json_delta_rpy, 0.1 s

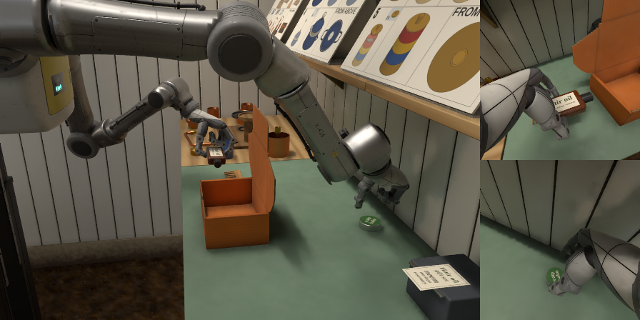R 832 -105 863, -8 41 -91, 99 12 -3, 44, tips 12 9 134, 16 93 135, 6 47 80, -11 43 71. L 480 211 895, 2 -37 -93, -100 1 -3, 30, tips 14 -18 123, 16 -81 124, 7 -48 68, -11 -45 61. Base. Camera 370 -945 1304, 15 93 -35, 99 -16 -1

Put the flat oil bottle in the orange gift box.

{"left": {"position": {"x": 3.7, "y": -20.9, "z": 5.4}, "rotation": {"roll": -0.3, "pitch": -1.0, "yaw": 0.1}, "grip": 0.14}}
